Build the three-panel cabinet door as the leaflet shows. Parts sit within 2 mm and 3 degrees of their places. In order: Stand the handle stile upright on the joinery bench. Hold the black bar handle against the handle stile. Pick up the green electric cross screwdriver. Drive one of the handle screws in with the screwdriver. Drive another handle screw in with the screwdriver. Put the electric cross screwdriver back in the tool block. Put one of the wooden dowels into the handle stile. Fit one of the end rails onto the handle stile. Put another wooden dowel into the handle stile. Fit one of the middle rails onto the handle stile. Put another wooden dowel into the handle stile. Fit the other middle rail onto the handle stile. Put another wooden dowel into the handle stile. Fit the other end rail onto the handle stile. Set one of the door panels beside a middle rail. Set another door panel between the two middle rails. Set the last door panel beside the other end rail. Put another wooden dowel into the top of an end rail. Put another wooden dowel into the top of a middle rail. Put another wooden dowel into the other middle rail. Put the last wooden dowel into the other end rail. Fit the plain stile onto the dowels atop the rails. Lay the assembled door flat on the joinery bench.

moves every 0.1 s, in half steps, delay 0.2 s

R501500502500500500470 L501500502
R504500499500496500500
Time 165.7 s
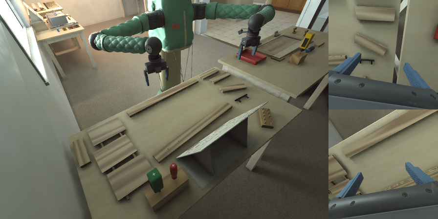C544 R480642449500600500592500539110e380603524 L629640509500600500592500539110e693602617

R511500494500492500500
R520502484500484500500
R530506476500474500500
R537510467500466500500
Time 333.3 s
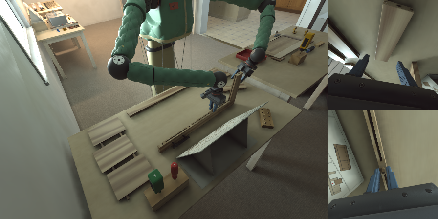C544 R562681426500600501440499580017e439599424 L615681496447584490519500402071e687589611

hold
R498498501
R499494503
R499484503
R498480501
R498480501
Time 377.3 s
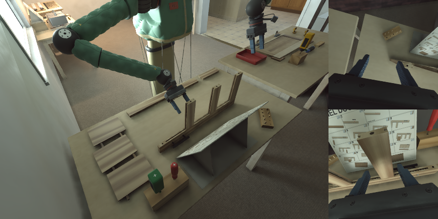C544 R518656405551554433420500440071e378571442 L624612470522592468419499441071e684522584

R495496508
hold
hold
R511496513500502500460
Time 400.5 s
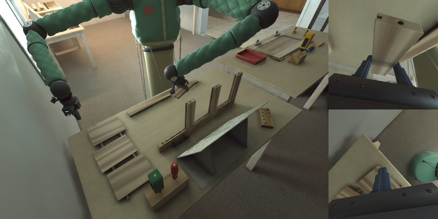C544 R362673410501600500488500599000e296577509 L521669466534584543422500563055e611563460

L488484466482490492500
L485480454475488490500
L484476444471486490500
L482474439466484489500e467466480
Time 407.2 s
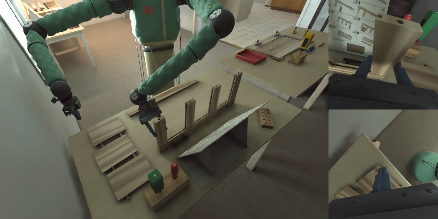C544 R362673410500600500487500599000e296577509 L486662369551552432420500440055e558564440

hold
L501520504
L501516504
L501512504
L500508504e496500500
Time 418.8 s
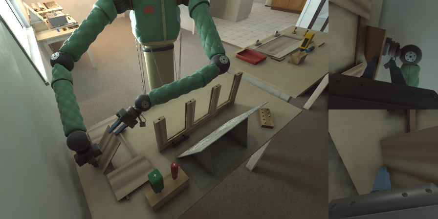C544 R398698348500600500579500561000e349605458 L425659369427538444470408476034e572626465

L493512494508500488500
L492516495510500486500
L495510498507500489500
hold
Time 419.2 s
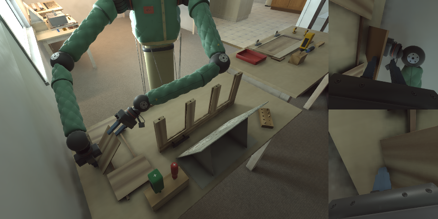C544 R398698348500600500579500561000e349605458 L424661368429544445466410473034e570622462

hold
hold
hold
hold
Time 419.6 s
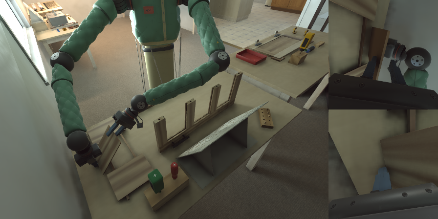C544 R398698348500600500579500561000e349605458 L423662367431549446461413470034e569618459

hold
L499500503
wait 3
L501502502503500497500
L497508499506500493500
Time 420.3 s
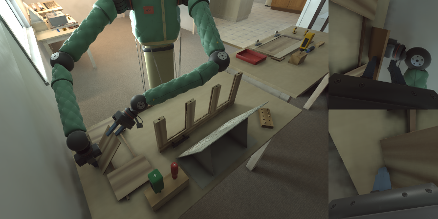C544 R398698348500600500579500561000e349605458 L422662367431549446461413470034e569618459

L492514495510500488500
L487522494515500482500
L486520490517500477500
L488524490519500476500
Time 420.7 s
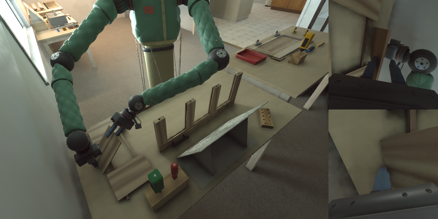C544 R398698348500600500579500561000e349605458 L421665366434556449456417466034e566613456

L488522492517500477500e439442467
L489522493516500479500
L492514495513500483500
L496510500510500488500
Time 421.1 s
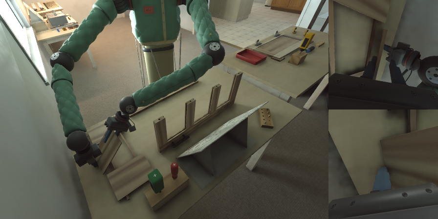C544 R398698348500600500579500561000e349605458 L418669364445572457443430456034e556601449

L501504502
hold
hold
hold
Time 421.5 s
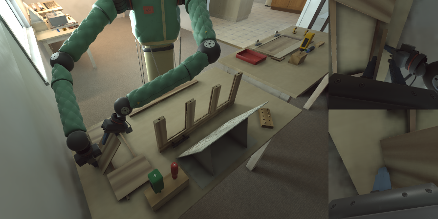C544 R398698348500600500579500561000e349605458 L417671363450578462439437452034e550597447

L501500502500500500466
hold
hold
hold
hold
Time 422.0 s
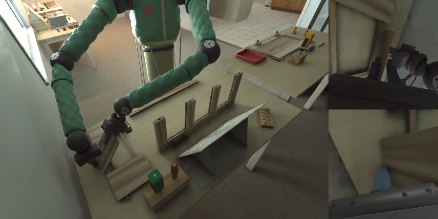C544 R398698348500600500579500561000e349605458 L417671363450578462439437452008e550597447

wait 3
R500494500 L506496504
R495488498 L509490507
R488478492 L518474515
R481470488 L530458523
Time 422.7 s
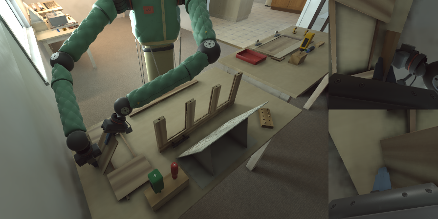C544 R398697348500600500579500561000e349605458 L417671363450578462439437452005e550597447

R480466486 L547440529
R484474491 L561430537
R492484495 L568424541
L574422543e586454507
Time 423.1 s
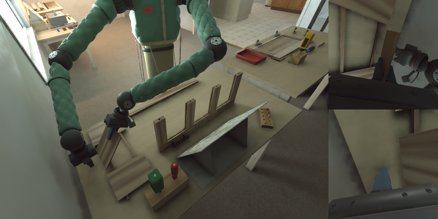C544 R394692345500600500579500561000e348602458 L423663367450578461439437452005e559593447

L575422542505498502500
L577420542511492502500
L580422543518488504500
L580424543525484504500
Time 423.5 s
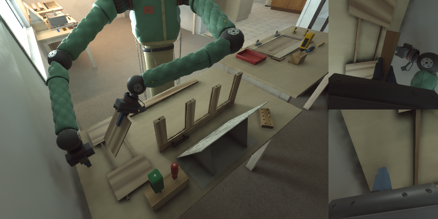C544 R393690344500600500579500561000e347601457 L437648375450578462439437451005e578584448

L582426542527482505500e572460522
L586424543530480506500e571458525
L588426542530480506500
L588428542531478503500
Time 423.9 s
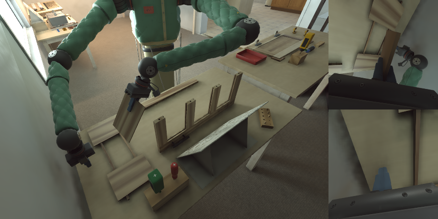C544 R393690344500600500579500561000e347602457 L453632383452582469447445436005e594576453

L587432540530478502500
L589434540530478502500e564464534
Re509500495 L594434540530478502500
L595436537529478502500
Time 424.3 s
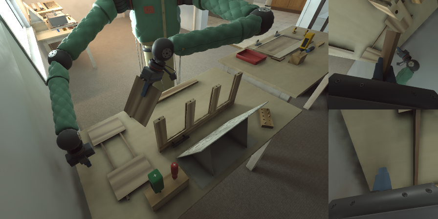C544 R393690344500600500579500561000e347601457 L471617391454586479459459418005e609568459

L597438537528478500500
L601446537530476500500
L604448538531476497500e561472550
L605452536529476498500e554472548
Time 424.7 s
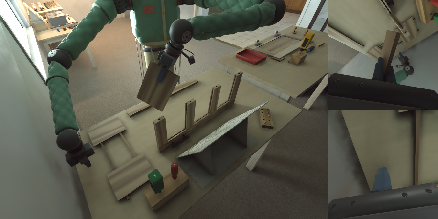C544 R393690344500600500579500561000e347601457 L490604399456589490474476406005e623561468

L607454535528478496500e555472552
L608462537528478496500e552482553
L611466536528476496500e553482557
L611474536528476494500e548486555
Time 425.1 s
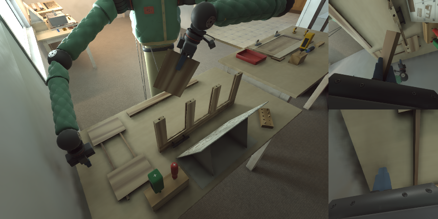C544 R393690344500600500579500561000e347601457 L511594406458591501490496401005e636555479

Re511508494 L615484534530476493500e547490557
L614486532530476493500e542488557
L617496534529476491500e540490558
L614502532526478490500
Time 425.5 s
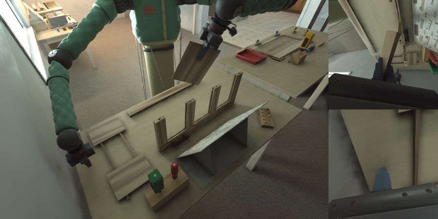C544 R393690344500600500579500561000e347601457 L534588413461591512507516401005e647552492

L616510532526478490500
L616516530526476490500
L616522532527476488500e526498548
R499500503 L612526531527478486500
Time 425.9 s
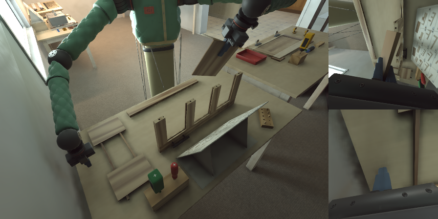C544 R393690344500600500579500561000e347601457 L558588419463590523524533409005e655551505

L600528529523480487500
L586532526520482490500
L563536521514486493500
L535542515509492495500
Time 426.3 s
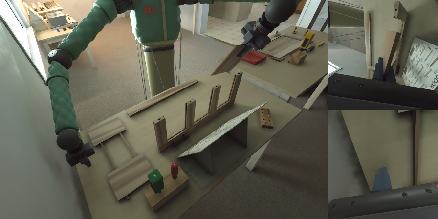C544 R393690344500600500579500561000e347601457 L580594425466588534541546421005e661551516

L514540508e499506496
L501530504
L498518501
hold
